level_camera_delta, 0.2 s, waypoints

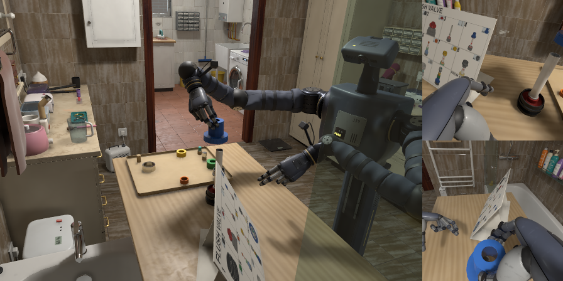R 31 412 1107, 54 84 -6, -11 0 -99, 48, tips 14 16 124, 24 79 125, 6 79 125, -10 43 56, -22 42 51. L 235 572 1014, -50 75 45, 68 2 73, 96, tips 15 12 123, 23 -104 125, 6 -106 125, -10 -40 66, -21 -40 60. Base. Camera 727, 2 40 92, 100 -4 0

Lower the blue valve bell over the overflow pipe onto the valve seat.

R514507475500491500485t504531492i498484497m499485496r500500500l501499501 L457531501504504502500t500500500i500498500m500500500r500500500l500500500 B500500500
